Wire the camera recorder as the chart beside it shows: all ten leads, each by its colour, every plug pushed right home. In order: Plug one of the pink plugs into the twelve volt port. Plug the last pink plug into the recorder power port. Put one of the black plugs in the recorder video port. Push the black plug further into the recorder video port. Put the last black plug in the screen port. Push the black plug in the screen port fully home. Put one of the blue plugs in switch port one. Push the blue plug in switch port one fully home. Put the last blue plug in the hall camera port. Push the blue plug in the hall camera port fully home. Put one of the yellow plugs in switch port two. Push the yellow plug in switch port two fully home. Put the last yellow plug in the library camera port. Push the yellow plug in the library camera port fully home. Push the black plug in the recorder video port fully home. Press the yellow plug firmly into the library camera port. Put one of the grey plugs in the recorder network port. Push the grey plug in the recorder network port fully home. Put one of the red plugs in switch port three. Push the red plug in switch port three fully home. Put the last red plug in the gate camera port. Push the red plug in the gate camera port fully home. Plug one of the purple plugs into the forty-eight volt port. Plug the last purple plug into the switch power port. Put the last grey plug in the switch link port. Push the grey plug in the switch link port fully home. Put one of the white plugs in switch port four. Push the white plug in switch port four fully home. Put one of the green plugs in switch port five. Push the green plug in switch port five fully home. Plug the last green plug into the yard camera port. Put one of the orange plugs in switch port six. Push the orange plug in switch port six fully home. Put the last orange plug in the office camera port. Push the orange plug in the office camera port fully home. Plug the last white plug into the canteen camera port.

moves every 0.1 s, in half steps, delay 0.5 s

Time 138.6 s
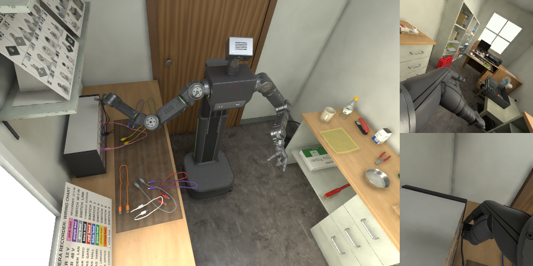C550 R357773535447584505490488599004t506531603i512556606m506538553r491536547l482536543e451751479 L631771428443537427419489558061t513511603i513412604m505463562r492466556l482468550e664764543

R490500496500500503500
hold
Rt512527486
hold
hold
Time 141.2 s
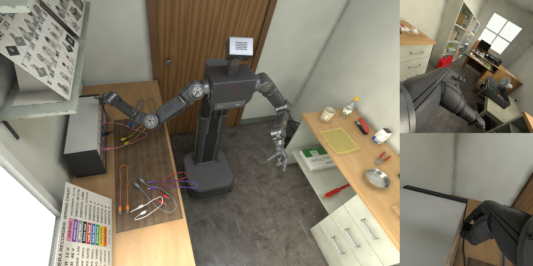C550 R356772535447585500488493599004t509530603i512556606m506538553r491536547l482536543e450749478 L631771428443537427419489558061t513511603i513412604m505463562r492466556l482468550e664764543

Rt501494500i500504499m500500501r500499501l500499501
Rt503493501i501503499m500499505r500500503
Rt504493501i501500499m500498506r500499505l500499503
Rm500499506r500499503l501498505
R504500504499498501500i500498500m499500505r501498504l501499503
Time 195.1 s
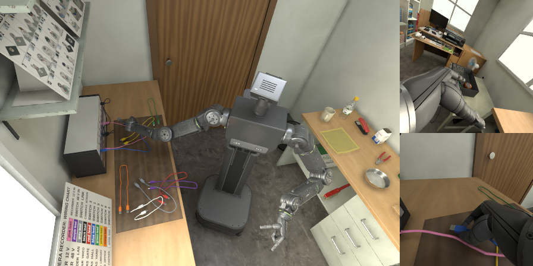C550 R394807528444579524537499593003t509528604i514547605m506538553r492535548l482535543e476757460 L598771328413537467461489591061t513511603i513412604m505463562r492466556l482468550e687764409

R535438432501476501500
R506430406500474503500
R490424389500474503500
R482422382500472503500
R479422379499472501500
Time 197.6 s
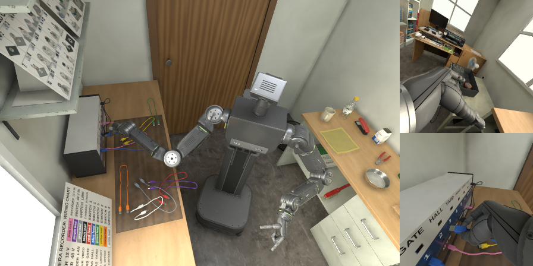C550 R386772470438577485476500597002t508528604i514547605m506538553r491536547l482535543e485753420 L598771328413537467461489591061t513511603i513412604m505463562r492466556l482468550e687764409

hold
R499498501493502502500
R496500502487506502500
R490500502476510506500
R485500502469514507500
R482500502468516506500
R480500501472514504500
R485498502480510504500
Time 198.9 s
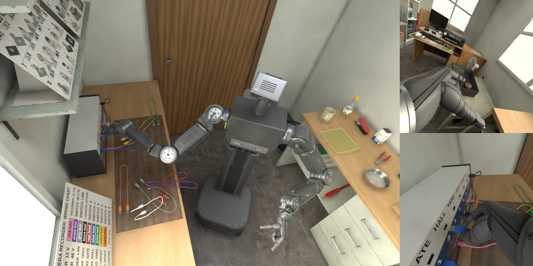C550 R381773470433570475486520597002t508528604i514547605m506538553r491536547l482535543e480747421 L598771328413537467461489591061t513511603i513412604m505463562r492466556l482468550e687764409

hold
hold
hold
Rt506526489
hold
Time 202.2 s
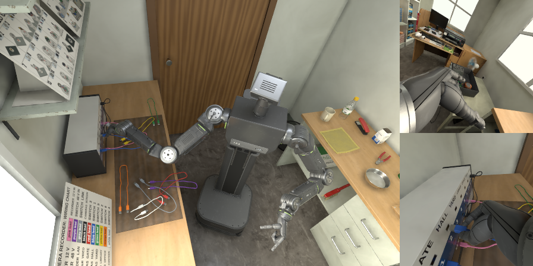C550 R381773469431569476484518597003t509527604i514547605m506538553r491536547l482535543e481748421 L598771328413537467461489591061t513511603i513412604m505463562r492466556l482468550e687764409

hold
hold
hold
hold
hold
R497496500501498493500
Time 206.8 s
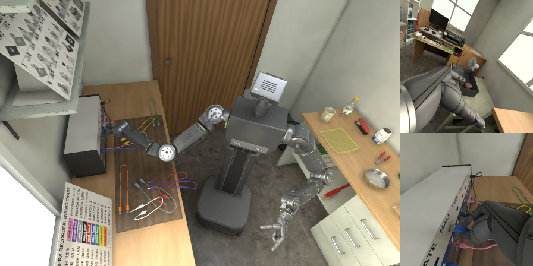C550 R379773469435573480487516598003t509528604i514548605m506538553r491536547l482535543e479746423 L599771328413537467461489591061t513511603i513412604m505463562r492466556l482468550e687764409

hold
R496502502
R499502501
R504502504
R510502504
R512502505
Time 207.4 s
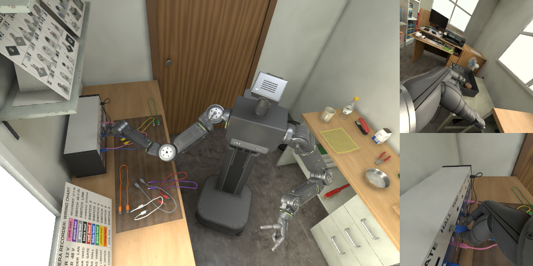C550 R379772469435573480488516598003t508528604i513548605m506538553r491536547l482535543e478746423 L599771328413537467461489591061t513511603i513412604m505463562r492466556l482468550e687764409

R512500505
hold
Rt506525489
hold
hold
hold
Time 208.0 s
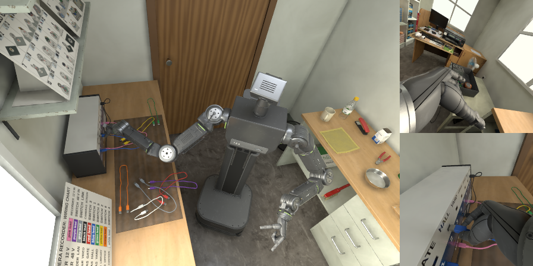C550 R380773469435573480487516598003t510527604i514547605m506538553r491536547l482535543e479747422 L598771328413537467461489591061t513511603i513412604m505463562r492466556l482468550e687764409

hold
hold
R497498500503498497500
R494500500504496496500
R492500500
R492500500
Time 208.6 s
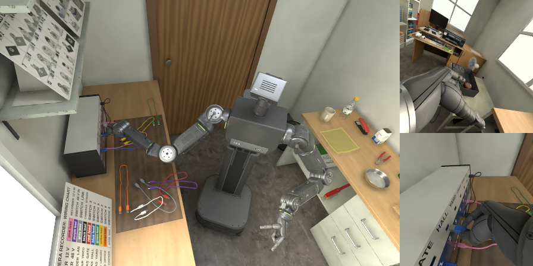C550 R381773470435573480487516598003t509528604i514548605m506538553r491536547l482535543e480747422 L598771328413537467461489591061t513511603i513412604m505463562r492466556l482468550e687764409

R492498500
R493496499500498500500
R491498498
R491500495
hold
R493502496
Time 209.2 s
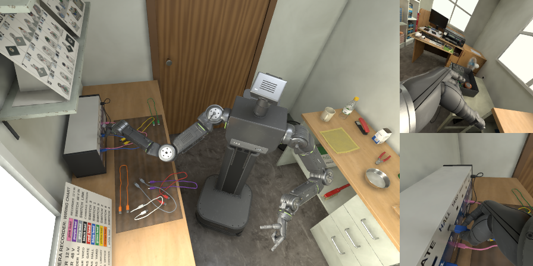C550 R379773469437575480486514598002t508528604i514548605m506538553r491536547l482535543e478746423 L598771328413537467461489591061t513511603i513412604m505463562r492466556l482468550e687764409

hold
hold
hold
R496502499
R500502500
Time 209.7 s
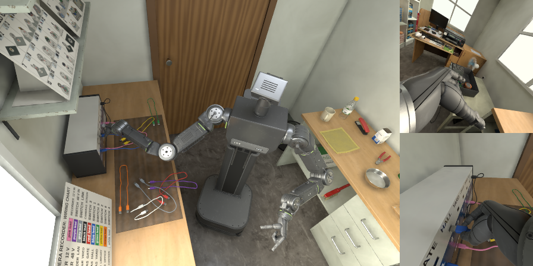C550 R379773469437575480486514598002t507528604i514548605m506538553r491536547l482535543e478746424 L599771328413537467461489591061t513511603i513412604m505463562r492466556l482468550e687764409

R504504501
R510504504
R512502505
R512500505
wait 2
R501498501
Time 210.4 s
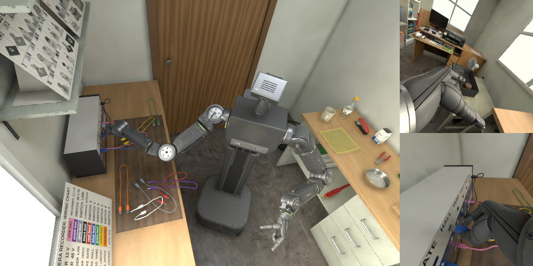C550 R379773469437575480485514598002t508528604i514548605m506538553r491536547l482535543e479746423 L598771328413537467461489591061t513511603i513412604m505463562r492466556l482468550e687764409

hold
hold
hold
hold
R500494503497504500500
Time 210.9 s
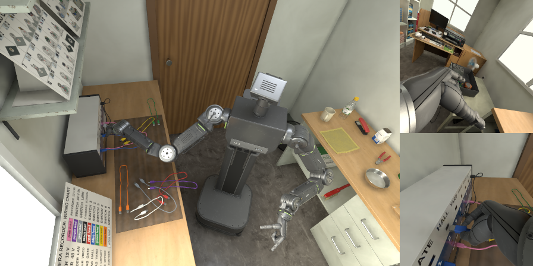C550 R380773470437575480485514598002t508528604i514548605m506538553r491536547l482535543e479747422 L598771328413537467461489591061t513511603i513412604m505463562r492466556l482468550e687764409

R497492503496506502500
R496492502496506502500
R494494500
R494496500
R493498499
R494498497
R493500496
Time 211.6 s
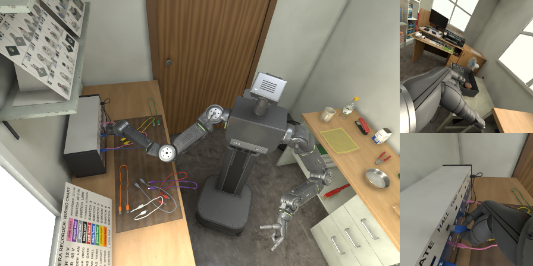C550 R380773470436575480487515598002t508528604i514548605m506538553r491536547l482535543e479746423 L598771328413537467461489591061t513511603i513412604m505463562r492466556l482468550e687764409

hold
hold
Rt510523491i505474487
hold
hold
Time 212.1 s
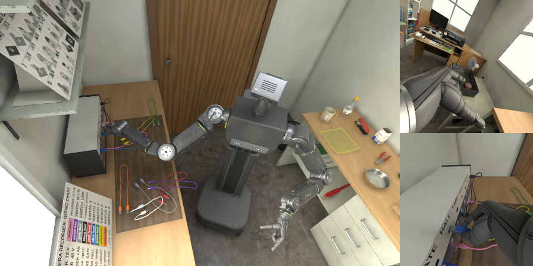C550 R379772470436574480488516598002t507528603i514548605m506538553r491536547l482535543e478745423 L599771328413537467461489591061t513511603i513412604m505463562r492466556l482468550e687764409

R497502500
R499502501
R506502503
R510502504
R512502505
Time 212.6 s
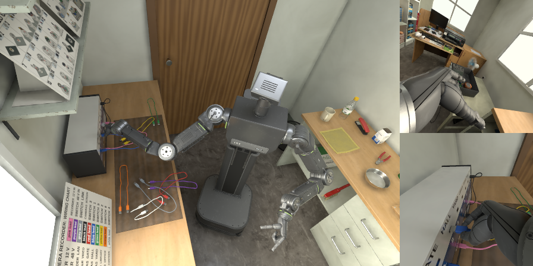C550 R379772469436574480488516598002t507528604i513548606m506538553r491536547l482535543e478745423 L599771328413537467461489591061t513511603i513412604m505463562r492466556l482468550e687764409

R512500505
hold
hold
Rt506525490
R501498501
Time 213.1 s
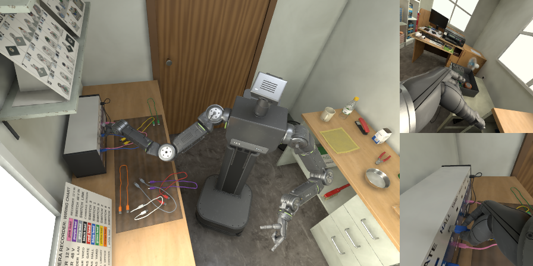C550 R379772469436574480488516598003t509527604i514547606m506538553r491536547l482535543e479746422 L598771328413537467461489591061t513511603i513412604m505463562r492466556l482468550e687764409

hold
hold
hold
R500496500503498500500
R497496500504494498500
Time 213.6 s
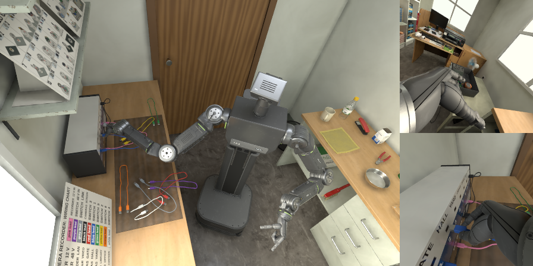C550 R381772470436574480488516598003t510527604i514547606m506538553r491536547l482535543e479746422 L598771328413537467461489591061t513511603i513412604m505463562r492466556l482468550e687764409

R496496499
R493496499503496500500
R493496499
R493496499
R494498497
R494498497
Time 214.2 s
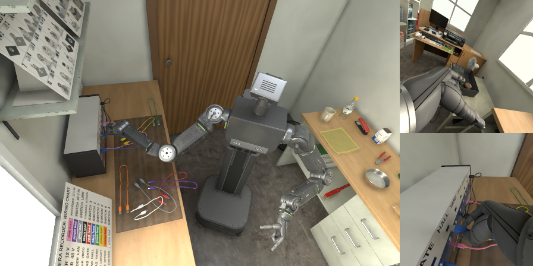C550 R380772470437575480487515598003t509527604i514547606m506538553r491536547l482535543e479746423 L598771328413537467461489591061t513511603i513412604m505463562r492466556l482468550e687764409

R494500497
hold
hold
hold
hold
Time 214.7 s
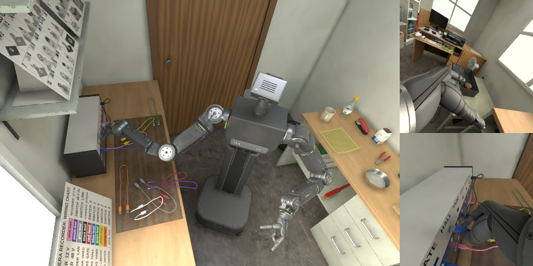C550 R379772469437575480486514598003t508527604i513547606m506538553r491536547l482535543e478746423 L599771328413537467461489591061t513511603i513412604m505463562r492466556l482468550e687764409

R503500503
R510498504497500503500
R513502504495500514500
R514504502492500527500
R511502502493500526500
hold
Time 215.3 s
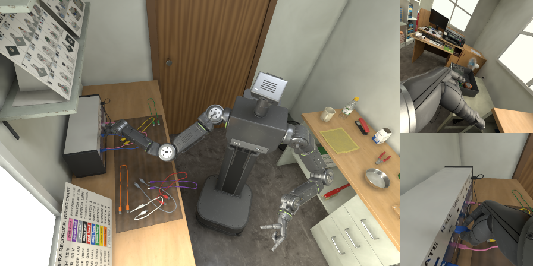C550 R379772469437575480486514598003t508527604i513547606m506538553r491536547l482535543e478746423 L599771328413537467461489591061t513511603i513412604m505463562r492466556l482468550e687764409

R501498501
R497500500
R494500500
R493498499
R493498499
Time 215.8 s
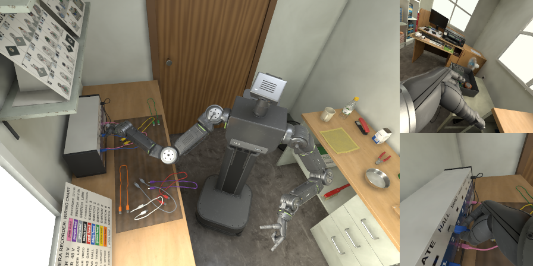C550 R380772469428566477484516597003t509527604i514547606m506538553r491536547l482535543e482749421 L599771328413537467461489591061t513511603i513412604m505463562r492466556l482468550e687764409

R494498497
R494498497
R494498497
hold
hold
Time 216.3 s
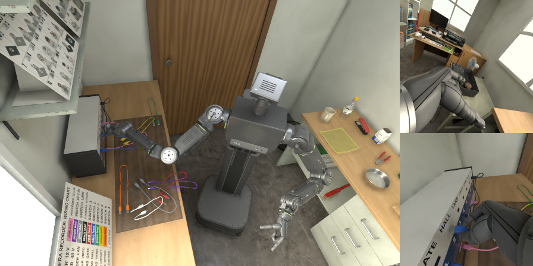C550 R379772469428565477484516597003t509527604i514547606m506538553r491536547l482535543e482749421 L598771328413537467461489591061t513511603i513412604m505463562r492466556l482468550e687764409

hold
hold
hold
R494500497t509531485i507468480
R490500496t509533484i507467479
R487502494
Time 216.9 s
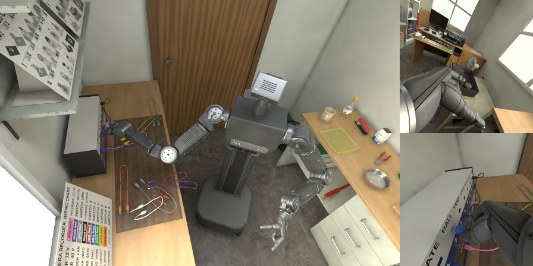C550 R378772469428565478484515597003t508528604i513547606m506538553r491536547l482535543e481749422 L599771328413537467461489591061t513511603i513412604m505463562r492466556l482468550e687764409

R485502492i508466478
hold
hold
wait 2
R499500499t511529486i507468481
R503498503t509521492i505477488
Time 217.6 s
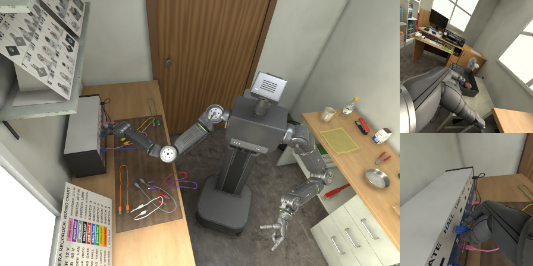C550 R377772468428565478484515598002t506529604i513547606m506538553r491536547l482535543e480748422 L599771328413537467461489591061t513511603i513412604m505463562r492466556l482468550e687764409

R503498503t503507498i502492497
Rt499500500i500501500
Rt499499500
Rt500498500i500501500
Rt500498500i499501500
Rt501495500i499506499m500500501r500499501l500500501
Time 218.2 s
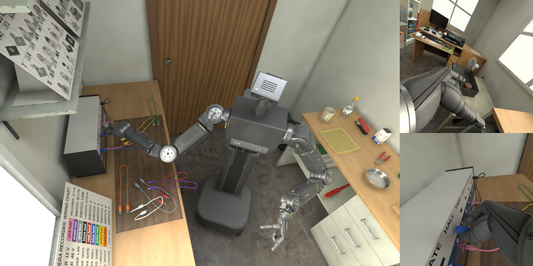C550 R377772468428565478484515597003t507528604i513548606m506538553r491536547l482535543e480748422 L599771328413537467461489591061t513511603i513412604m505463562r492466556l482468550e687764409

Rt504494500i499507499m500500503r500500503
Rt505496500m500500504r500498505l500498504
Rt504499501m500499506r500499503l501497504
R504498501t503501500r501498503l501499504
R511500502t502501500i500499500m500501503r501499503l501500503
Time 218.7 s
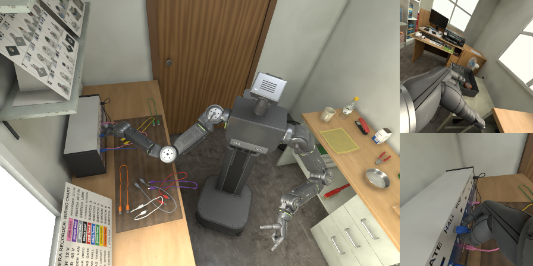C550 R377772468428565477484516597007t506525604i513551606m506538553r491536547l482535543e480748422 L598771328413537467461489591061t513511603i513412604m505463562r492466556l482468550e687764409

R520500505i500499500m500500502
R527504506r500500502
R527506506l500500501
R522504506m499500501r499500501
R513502504
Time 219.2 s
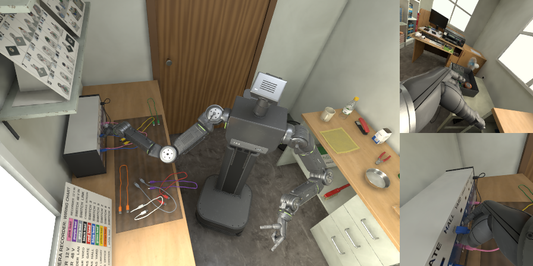C550 R377772468428565477484516597013t512521604i512558605m506537560r492534552l482533548e480748422 L598771328413537467461489591061t513511603i513412604m505463562r492466556l482468550e687764409

Rm500500501
Rt500501500i500497500
Rt500504500i500495500
hold
Ri501495500
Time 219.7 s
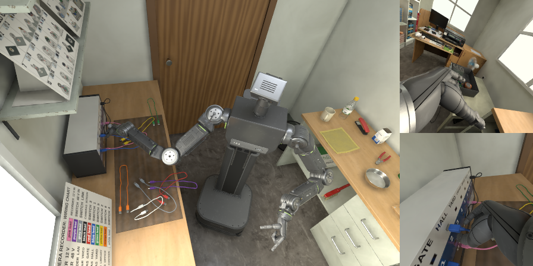C550 R382773469428565477484516597013t512522604i512557605m505537561r491533555l482533550e483750420 L598771328413537467461489591061t513511603i513412604m505463562r492466556l482468550e687764409

Rt500503500i501495500
Rt500503500i501495500
Rt500503500i500495500
Rt500503500i500495500
Rt500503501i500495500
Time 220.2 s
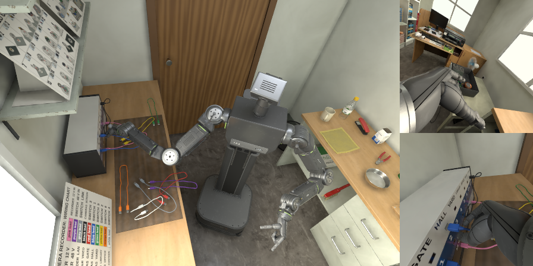C550 R382773469428565477484516597007t513525604i513553605m506537562r491533555l482533550e484750420 L598771328413537467461489591061t513511603i513412604m505463562r492466556l482468550e687764409

Rt500503500i501494499
Rt500504500i501494498
Rt500505500i501494498
Rt500505500
Rt500506500
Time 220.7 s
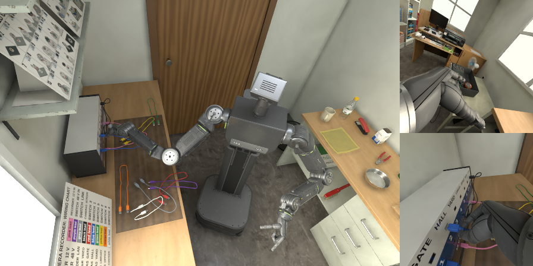C550 R382773469428565477484516597000t513529604i514546606m506537562r491533555l482533550e483750420 L598771328413537467461489591061t513511603i513412604m505463562r492466556l482468550e687764409

hold
Rt501502499
hold
Rt501507498i500498499
Rt501514496i501493497m500500499r500501499l500500499
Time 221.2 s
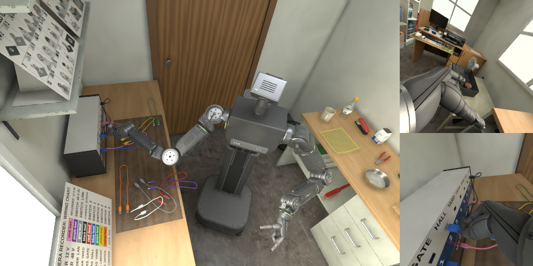C550 R382773469428565477484515597000t512532606i514544606m506537562r491533555l482533550e484750420 L599771328413537467461489591061t513511603i513412604m505463562r492466556l482468550e687764409

Rt502519494i502488495m500500497r500500498l500500498
Rt502519493i503485494r500500497l501500498
R497498500m500500497l501500498
R493498496m500500497r500500498l501500498
R490498493r500500498l500500498
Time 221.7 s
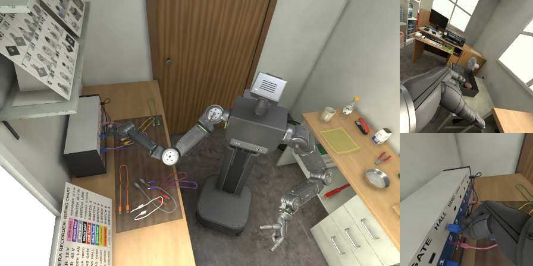C550 R382773469428565477484516597000t512534605i514543605m506537562r491534555l482533550e484750420 L599771328413537467461489591061t513511603i513412604m505463562r492466556l482468550e687764409

R488498489i503486494m500500497r500500498l500500498
R484500488r500500498l500500498
R484502488t505516494m500500498r500501498
R482504490i503484493m500500498r500501498l500501498
hold
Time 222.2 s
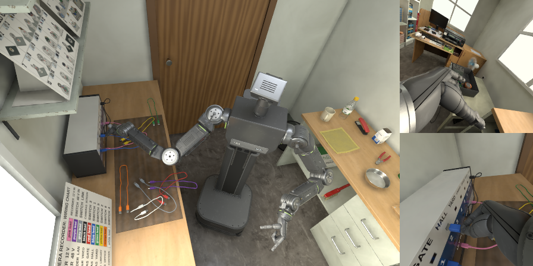C550 R382773469428565478484516597000t509537604i514542605m506537557r491533552l482533547e483750420 L599771328413537467461489591061t513511603i513412604m505463562r492466556l482468550e687764409

R483506492m500501498r500501499
Rt506514495r500501499l500501499
hold
R488504495r500501499
hold
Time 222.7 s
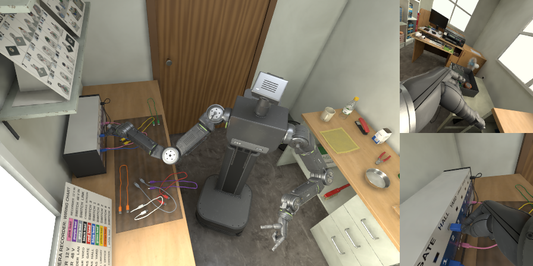C550 R381772468428566478485515598000t508540604i514544606m506537554r492534548l482534544e483749420 L599771328413537467461489591061t513511603i513412604m505463562r492466556l482468550e687764409

hold
R497502500t506511496i502487494m500499500
R503500503t506499499i501498498m500500502r500500503l500500501
R503500503t504486501i498510500m500499504r500498507l501498504
R504500504t503481501i495517501m500499505l501498506
